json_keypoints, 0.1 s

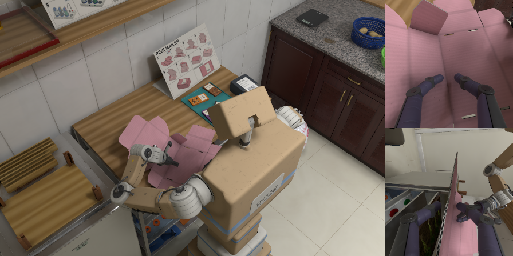R 251 -55 6, 22 96 -17, 4 17 98, 29, tips 0 -23 146, 0 23 146. L 395 42 37, 15 -54 -83, -96 -27 0, 20, tips 0 19 146, 0 -18 146. Base. Camera -455 704 1484, 48 -46 -75, -69 -73 0
{"right": {"points": [225.1, -170.5, 26.9, 249.9, -59.4, -18.4, 252.0, -51.0, 30.2], "thumb": [0.0, -23.3, 145.9], "index": [0.0, 22.7, 146.3]}, "left": {"points": [377.0, 105.8, 136.3, 375.8, 36.1, 36.6, 414.7, 47.1, 36.6], "thumb": [0.0, 18.8, 146.2], "index": [0.0, -18.3, 146.4]}, "base": [0.0, 0.0, 0.000]}

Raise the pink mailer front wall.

{"right": {"points": [225.3, -170.7, 26.8, 250.0, -59.6, -18.3, 252.1, -51.3, 30.0], "thumb": [0.0, -23.0, 146.3], "index": [0.0, 22.8, 146.3]}, "left": {"points": [370.7, 65.0, 133.7, 376.3, -4.7, 34.1, 414.1, 10.3, 34.0], "thumb": [0.0, 19.2, 145.8], "index": [0.0, -18.0, 146.4]}, "base": [0.2, 0.1, 0.000]}
